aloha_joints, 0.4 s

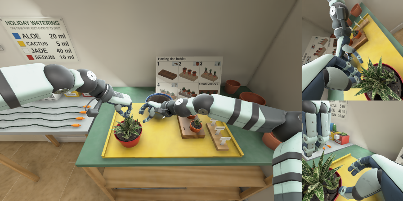R joints 104 40 81 108 31 5 -23, 526 10 129, -11 66 -75, 96 26 9, 37, tips 12 15 105, 20 64 105, 5 64 105, -8 34 55. L joints 145 32 46 104 24 -34 -72, 487 81 186, 5 3 -100, -33 94 1, 0, tips 13 -36 104, 20 -44 105, 5 -41 105, -8 -35 51. Torso joints 627. Base. Camera 139 -5 550, 76 -4 -64, -6 -100 0
[2.523, 0.553, 0.805, 1.810, 0.427, -0.595, -1.248, 0.00, 0.013, -0.036, 0.104, 0.020, -0.044, 0.105, 0.005, -0.041, 0.105, -0.008, -0.035, 0.051, 1.819, 0.707, 1.407, 1.884, 0.545, 0.086, -0.401, 0.46, 0.012, 0.015, 0.105, 0.020, 0.064, 0.105, 0.005, 0.064, 0.105, -0.008, 0.034, 0.055, 0.627, 0.000, 0.000, 0.000]

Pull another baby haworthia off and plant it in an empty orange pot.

[2.465, 0.559, 0.777, 1.862, 0.390, -0.498, -1.267, 0.00, 0.013, -0.039, 0.104, 0.020, -0.042, 0.105, 0.005, -0.040, 0.104, -0.008, -0.035, 0.051, 1.776, 0.662, 1.388, 1.926, 0.510, 0.186, -0.373, 0.46, 0.012, 0.015, 0.105, 0.020, 0.064, 0.105, 0.005, 0.064, 0.105, -0.008, 0.034, 0.055, 0.627, 0.000, 0.000, 0.000]
